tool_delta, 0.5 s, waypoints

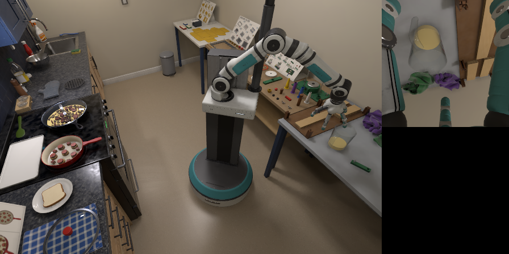R 761 864 920, 24 95 20, 62 -30 72, 158, tips 0 -90 146, 86 -27 147, 53 73 147, -53 73 147, -86 -28 146. Base. Camera 1125, -5 70 72, 100 7 0

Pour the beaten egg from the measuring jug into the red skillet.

R424534562506494534500i500500500m500500500r500500500l500501500 B500500500
